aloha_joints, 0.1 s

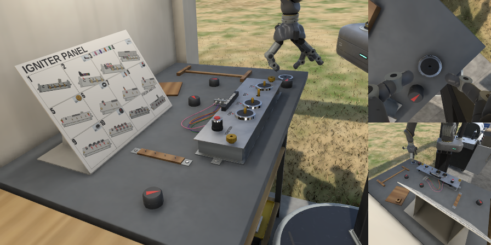R joints 25 42 -49 128 46 42 41, 209 -380 51, -1 0 -100, -98 -19 1, 58, tips 0 -42 165, 30 124 157, 0 40 167, -30 125 157. Torso joints 827. Base. Camera 538 795 428, 8 -89 -46, -100 -5 -8
[0.439, 0.733, -0.848, 2.240, 0.812, 0.726, 0.716, 0.38, 0.000, -0.042, 0.165, 0.030, 0.124, 0.157, 0.000, 0.040, 0.167, -0.030, 0.125, 0.157, 0.827, 0.000, 0.000, 0.000]

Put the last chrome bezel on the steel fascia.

[0.474, 0.760, -0.807, 2.237, 0.875, 0.689, 0.682, 0.38, 0.000, -0.042, 0.165, 0.030, 0.124, 0.157, 0.000, 0.040, 0.167, -0.030, 0.125, 0.157, 0.827, 0.000, 0.000, 0.000]
